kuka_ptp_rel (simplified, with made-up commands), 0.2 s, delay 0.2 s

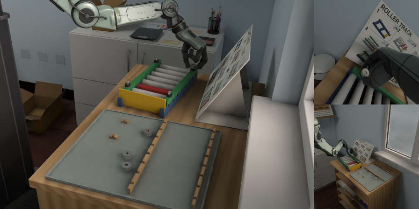R joints -54 37 58 -26 -68 47, 561 546 86, 0 0 -100, 98 20 0, 22, tips 12 34 147, 31 77 150, 8 74 149, -13 52 67. Torso joints 758. Base. Camera 1153 -718 668, -45 74 -49, 84 54 4

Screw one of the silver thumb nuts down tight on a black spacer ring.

PTP_REL {A1 0.11, A2 -0.14, A3 0.36, A4 0.11, A5 -0.13, A6 -0.19}
GRIP(34.4)
SET_thumb({thumb_x 4.5, thumb_y -1.9, thumb_z 1.1})
SET_index({index_x -0.3, index_y 1.7, index_z 0.0})
SET_middle({middle_x 0.5, middle_y 4.4, middle_z 1.1})
SET_ring({ring_x 0.0, ring_y -0.9, ring_z 5.8})
